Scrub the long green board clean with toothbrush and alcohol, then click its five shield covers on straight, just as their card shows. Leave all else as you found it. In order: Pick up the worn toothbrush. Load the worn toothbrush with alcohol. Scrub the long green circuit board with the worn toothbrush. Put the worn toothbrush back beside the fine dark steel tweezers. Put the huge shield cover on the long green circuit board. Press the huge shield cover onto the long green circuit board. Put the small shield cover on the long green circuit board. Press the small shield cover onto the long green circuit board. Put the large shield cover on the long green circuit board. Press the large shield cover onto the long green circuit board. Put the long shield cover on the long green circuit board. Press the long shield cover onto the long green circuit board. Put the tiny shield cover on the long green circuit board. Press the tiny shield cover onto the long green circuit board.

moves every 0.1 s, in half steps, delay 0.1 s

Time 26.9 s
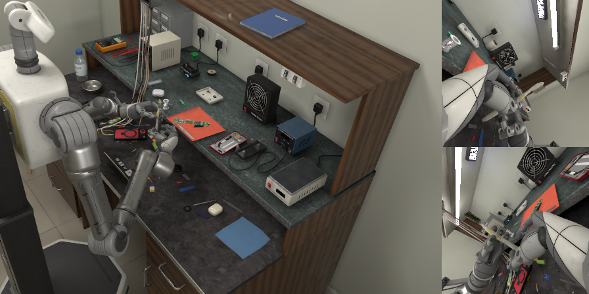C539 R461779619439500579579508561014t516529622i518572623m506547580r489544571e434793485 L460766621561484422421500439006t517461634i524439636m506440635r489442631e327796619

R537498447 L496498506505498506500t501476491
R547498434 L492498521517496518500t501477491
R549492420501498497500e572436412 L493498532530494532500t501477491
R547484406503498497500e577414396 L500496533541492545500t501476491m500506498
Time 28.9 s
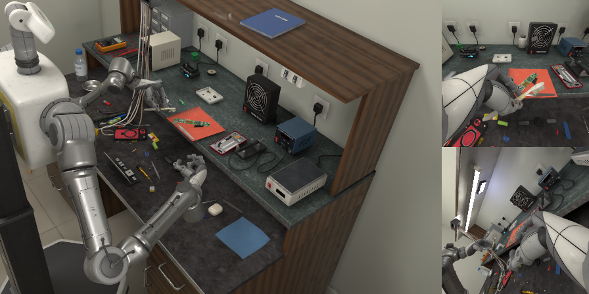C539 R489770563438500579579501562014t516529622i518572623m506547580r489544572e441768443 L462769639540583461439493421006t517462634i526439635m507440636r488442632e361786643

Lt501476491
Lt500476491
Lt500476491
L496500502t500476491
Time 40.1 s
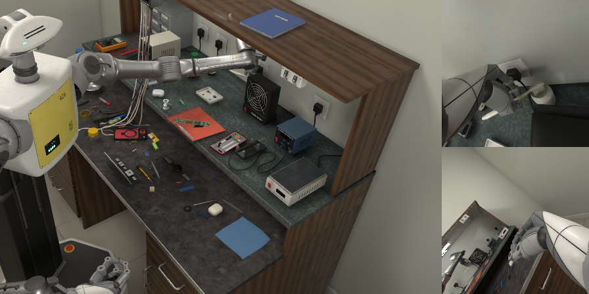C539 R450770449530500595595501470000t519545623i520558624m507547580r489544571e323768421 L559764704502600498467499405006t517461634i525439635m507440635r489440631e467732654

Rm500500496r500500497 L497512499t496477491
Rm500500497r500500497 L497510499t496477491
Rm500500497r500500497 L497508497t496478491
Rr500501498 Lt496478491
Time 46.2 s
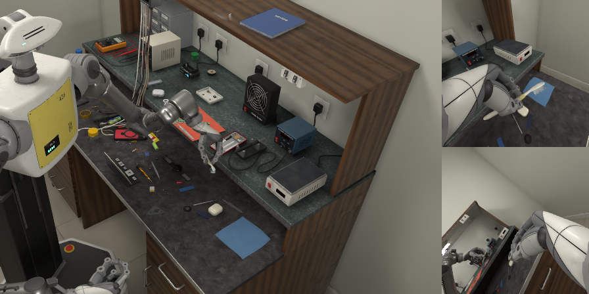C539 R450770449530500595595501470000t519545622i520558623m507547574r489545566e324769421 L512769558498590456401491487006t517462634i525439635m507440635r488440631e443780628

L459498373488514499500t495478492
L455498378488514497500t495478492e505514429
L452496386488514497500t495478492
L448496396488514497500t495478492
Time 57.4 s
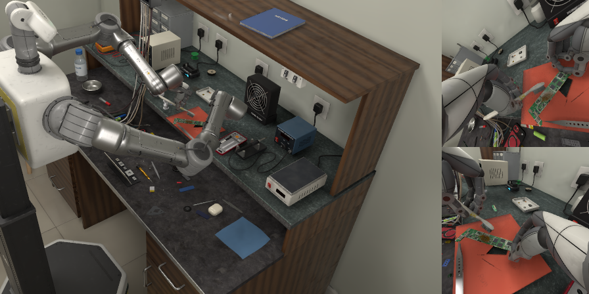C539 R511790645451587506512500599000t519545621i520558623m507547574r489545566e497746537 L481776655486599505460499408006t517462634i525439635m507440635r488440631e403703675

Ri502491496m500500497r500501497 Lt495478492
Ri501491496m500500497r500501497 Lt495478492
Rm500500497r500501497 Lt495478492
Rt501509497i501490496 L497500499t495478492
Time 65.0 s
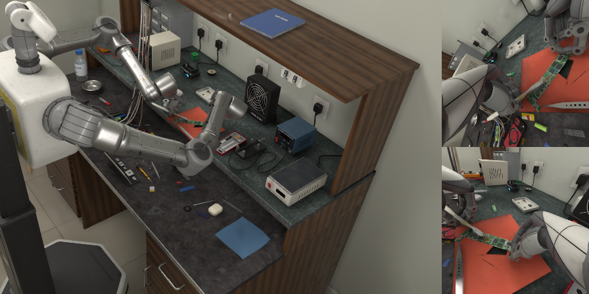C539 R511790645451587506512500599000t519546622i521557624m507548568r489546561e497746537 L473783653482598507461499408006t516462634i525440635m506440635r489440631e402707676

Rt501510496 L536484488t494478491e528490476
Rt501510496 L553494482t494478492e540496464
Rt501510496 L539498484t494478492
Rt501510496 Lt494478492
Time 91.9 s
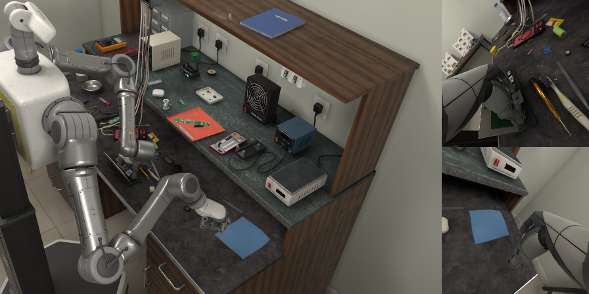C539 R519799507500600500599500490008t517533622i519568624m507547580r489544571e437770445 L432829602488599495562503422015t516472622i517427623m507453580r489456572e420732646

hold
Lt500497500i500503500
Lt501496500i501505500
Lt501496500i500502500
Lt500498500i500502499r500500499
Lt500497499i500504498m500500497r500500497
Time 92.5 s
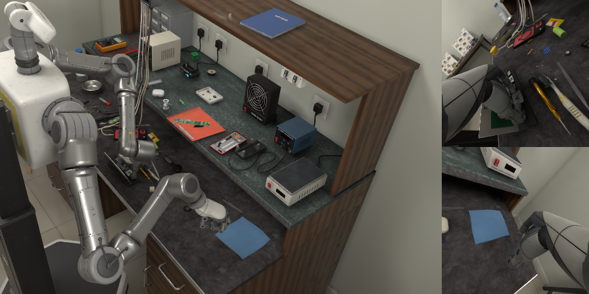C539 R519799507500600500599500490008t517533622i519568624m507547580r489544571e437770445 L432829602488599495562503422014t516471622i518428624m507453580r489456572e420731646

Lt500497499
Lt500496499m500500496r500500497
Lm500500497r500500497
Lm500500497r500500497
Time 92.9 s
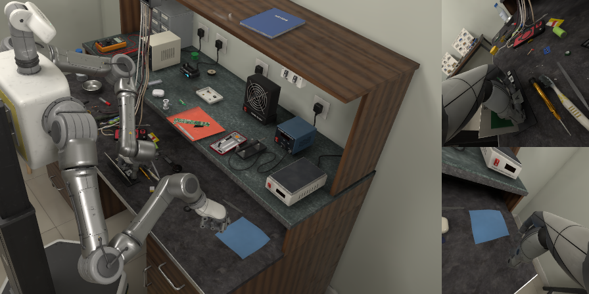C539 R519799507500600500599500490008t517533622i519568624m507547580r489544571e437770445 L432829602488599495562503422014t516471622i518428623m507453577r489456568e420732646

Lm500500497r500499497
hold
hold
L497494499
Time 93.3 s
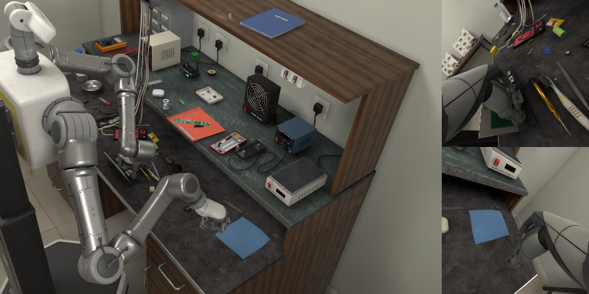C539 R519799507500600500599500490008t517533622i519568624m507547580r489544571e437770445 L432829602488599495562503422014t516471622i518428623m507453573r489455564e420732646

L497488499
L498478501
L496466502
L498446501
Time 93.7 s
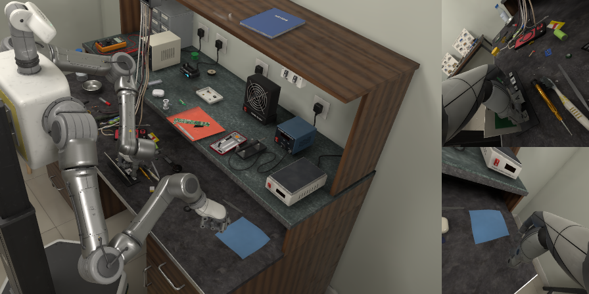C539 R519799507500600500599500490008t517533622i519568624m507547580r489544571e437770445 L432826602488599495562504422014t516471622i518428623m507453572r489455564e420730647

L500430500499496498500t500497499i500503499m500499500
L508424503501474493500
L517428503500452487500t500496499
L525446506501436482500i500504499e485468538
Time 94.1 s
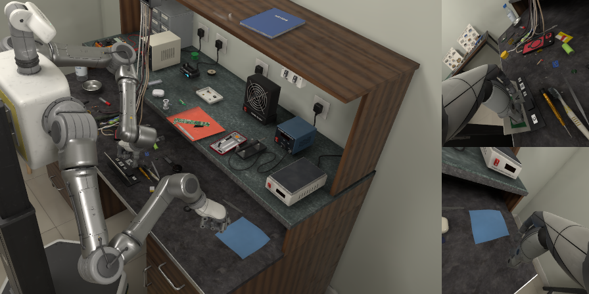C539 R519799507500600500599500490008t517533622i519568624m507547580r489544571e437770445 L433812602493600494571501430014t516471622i518428623m507452572r489455564e420722651

L528464507500428480500
L529472506499426478500m500500499
L528474504499426478500
L528474504499426478500
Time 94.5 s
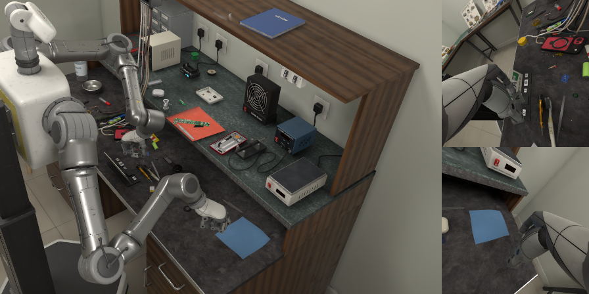C539 R519799507500600500599500490008t517533622i519568624m507547580r489544571e437770445 L440804604511599495595488473014t516471622i518428623m507452572r489455564e416717660

L528474504499426478500
L528474504499426478500
L528476503499426478500e469494534
L532474503499424478500e472490530
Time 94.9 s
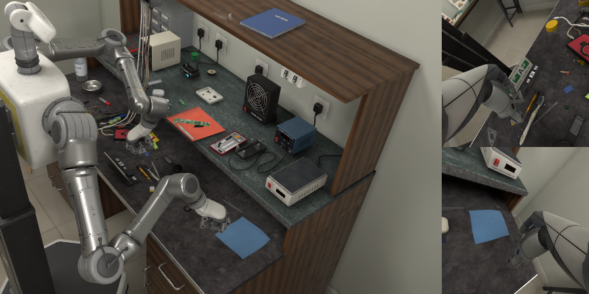C539 R519799507500600500599500490008t517533622i519568624m507547580r489544571e437770445 L447799605526596506593473525014t516471622i518428623m507452572r489455564e409716668

L537472505497424479500e474498525
L545468506494426483500
L551464510493426485500
L560460514490424489500
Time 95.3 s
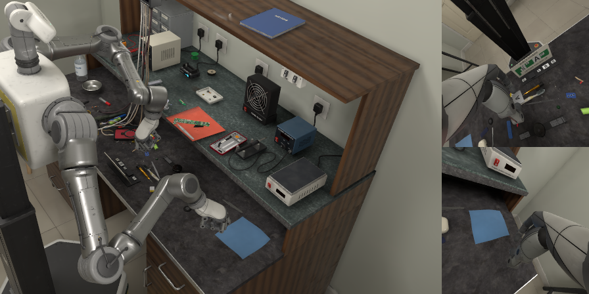C539 R519799507500600500599500490008t517533622i519568624m507547580r489544571e437770445 L457793606531593520562464569014t516471622i518428623m507452572r489455564e404715673

L567456515487424491500
L572454517485424491500
L573454519485424491500
L573454519486426493500
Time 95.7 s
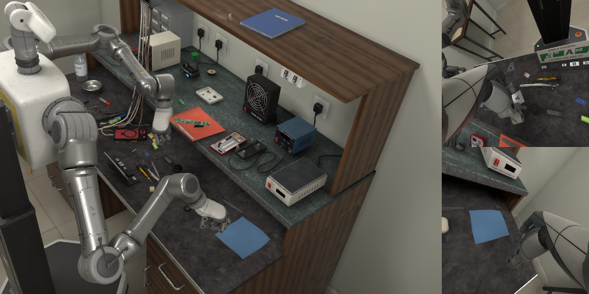C539 R519799507500600500599500490008t517533622i519568624m507547580r489544571e437770445 L471784610522594527514469594014t516471622i518428623m507452572r489455564e401715675

L569456521486426493500
L564462530483424492500e498504501
L556472540481424493500e488510508
L546484552480426494500
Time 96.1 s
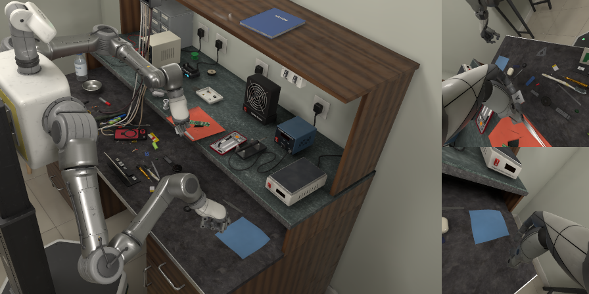C539 R519799507500600500599500490008t517533622i519568624m507547580r489544571e436770445 L485776615510596526461480590014t516471622i518428623m507452572r489455564e401715676

L536496563477428493500
L529504572475428494500
L524510577475428494500
L521514578475426494500
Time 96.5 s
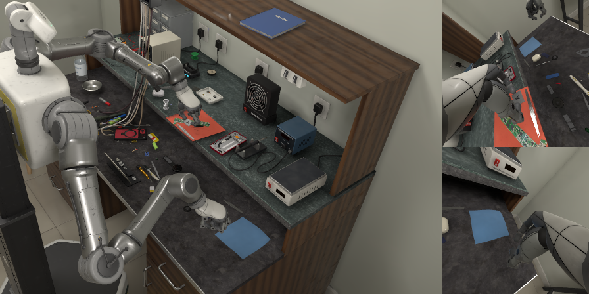C539 R519799507500600500599500490008t517533622i519568624m507547580r489544571e437770445 L492775628502599512420495560014t516471622i518428623m507452572r489455564e395721679

L523516578476428496500
L528532575480440496500
L533548566485456496500
L524550542492476497500
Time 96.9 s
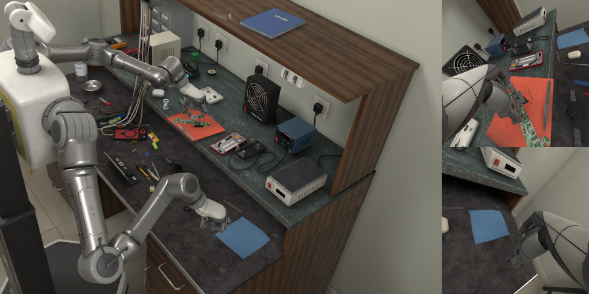C539 R519799507500600500599500490008t517533622i519568624m507547580r489544571e436770445 L498780643503600496402504518014t516471622i518428623m507452572r489455564e389731679

L511540519
L502526504
L498514501i500503499m500500501
L496506500
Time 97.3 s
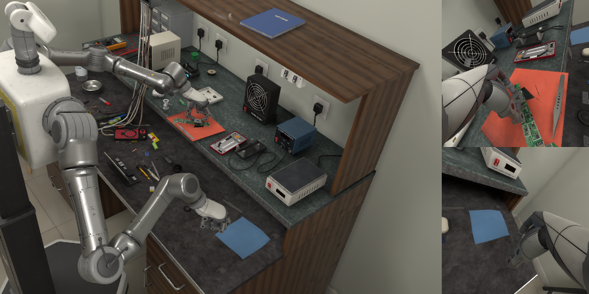C539 R519799507500600500599500490008t517533622i519568624m507547580r489544571e436770445 L501788647504600494401505511014t516471622i518428623m507452572r489455564e389737677

hold
Lm500500501r500500501
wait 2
L497498499
L499498498502502499500
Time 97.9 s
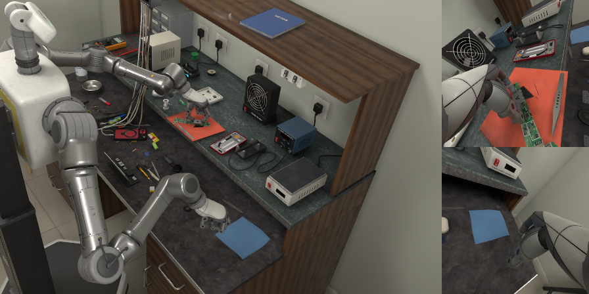C539 R519799507500600500599500490008t517533622i519568624m507547580r489544571e436770445 L501788647504600494401505511014t516471622i518428624m507452573r489455565e388738677

L497500499
L497500499500502500500
L496502500
hold
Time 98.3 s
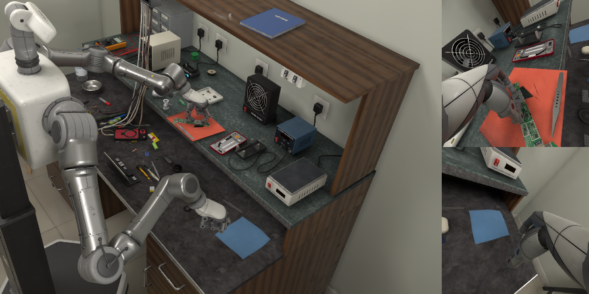C539 R519799507500600500599500490008t517533622i519568624m507547580r489544571e436770445 L501789646504600495401505512014t516471622i518428624m507452573r489455565e389738676

hold
L498498501
hold
hold
hold
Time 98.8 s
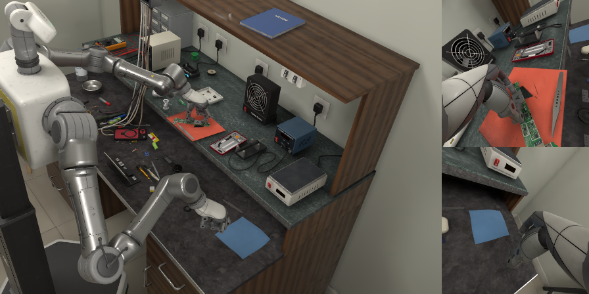C539 R519799507500600500599500490008t517533622i519568624m507547580r489544571e436770445 L501789647504600494401505512014t516471622i518428624m507452573r489455565e389738676

Lt500498500i500501500
Lt500501500i500501500
L497496499i500499500
L497490499
L492486502502500504500t500501500i500498500m500500502r500500502
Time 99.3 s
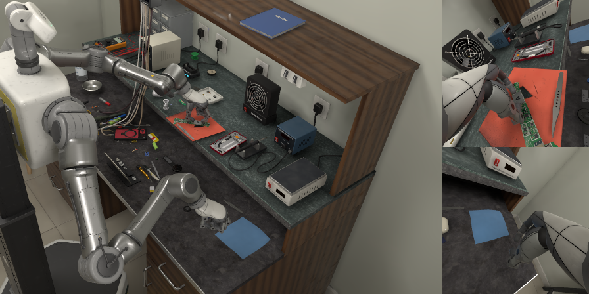C539 R519799507500600500599500490008t517533622i519568624m507547580r489544571e436770445 L501789646504600494401505512015t516471622i518428624m507452573r489455565e389738676

L479484503508500512500t500501500m500501504r500501504
L475488503509500515500m500501505r500501504
L479492503509500514500m500500504r500501503
L488496503504500509500r500500502
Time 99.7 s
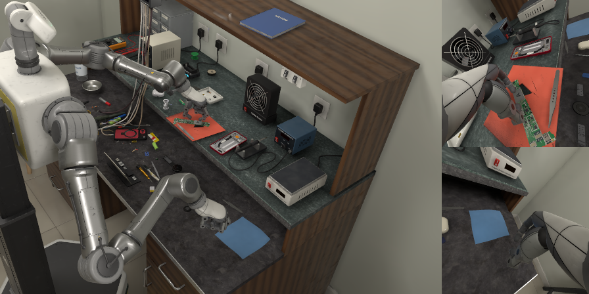C539 R519799507500600500599500490008t517533622i519568624m507547580r489544571e436770445 L498786647496600499401497512016t516472622i518426624m507453578r489456569e389734677

L494498501503500505500m500500502
Lm500500501r500500501
hold
hold
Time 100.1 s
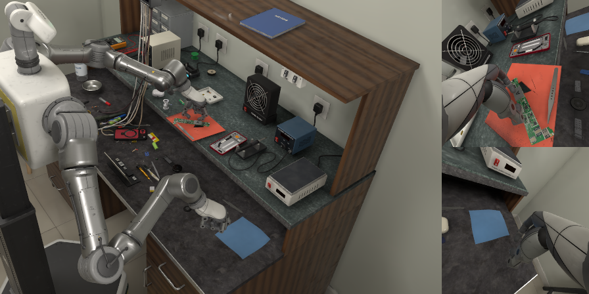C539 R519799507500600500599500490008t517533622i519568624m507547580r489544571e436770445 L497786647493600501401493512016t516472622i518426624m507453580r489457571e391733678

hold
L496504502
L496508502
L496510500
L497506499
L497508499
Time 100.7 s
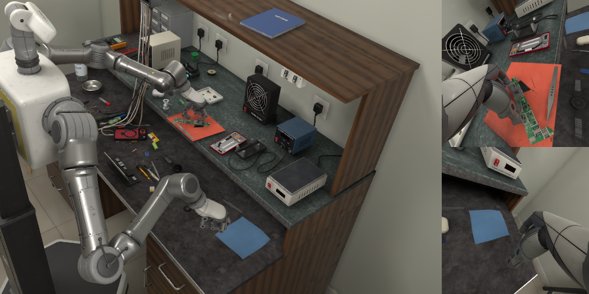C539 R519799507500600500599500490008t517533622i519568624m507547580r489544571e436770445 L497788647493600501401493512016t516472622i518426624m507453580r489457571e391733677

L497510499
L496512500
L496516500i499498501
L496516500
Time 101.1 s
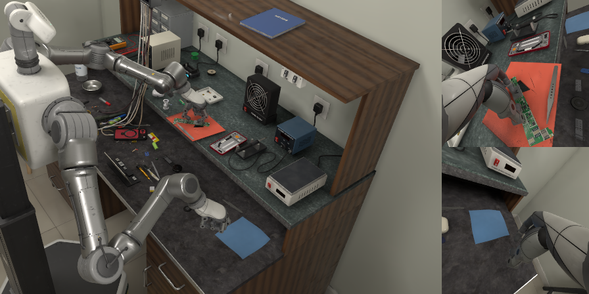C539 R519799507500600500599500490008t517533622i519568624m507547580r489544571e436770445 L497789647494600501401493512016t516472622i518427622m507453580r489457571e391734677

L496516500
Li499497503
L494512501i499496504
L494502501i499495505e501492502
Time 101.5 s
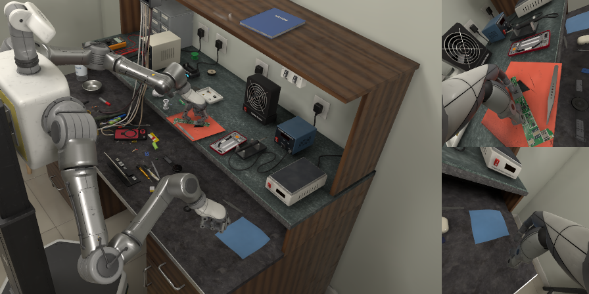C539 R519799507500600500599500490008t517533622i519568624m507547580r489544571e437770445 L497789647494600501401494512015t516472622i518428621m507453580r489457571e391735677

L494492501
L494494501i499495504
hold
Li499496502
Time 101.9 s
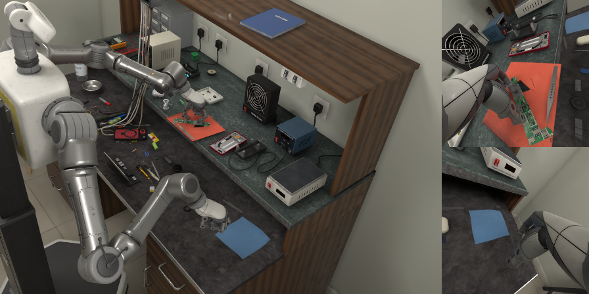C539 R519799507500600500599500490008t517533622i519568624m507547580r489544571e437770445 L497788647493600501401493512016t516472622i518426624m507453580r489457571e390733677

hold
L498498501t500498500i500502500
L498482501t501495500i501507499
L497464497500504500500i501508499
L486446480506522499500t501495500i501506499
